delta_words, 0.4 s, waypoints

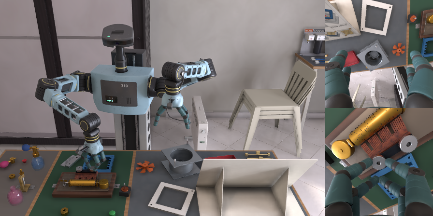R -303 850 1119, 0 100 -1, -83 1 56, 21, tips 19 -18 131, 19 19 131, -19 6 127, -19 -6 127. L 41 611 1091, 0 100 0, -99 0 17, 112, tips 19 66 131, 19 -66 131, -19 -66 131, -19 66 131. Base. Camera 1733, 0 45 89, 100 0 0

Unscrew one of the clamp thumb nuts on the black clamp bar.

R left 17 up 1 away 5 ccw 60 close 15t499515495i500482493m500495498r500505498 L up 1 away 1 tipaway 0 B500500500
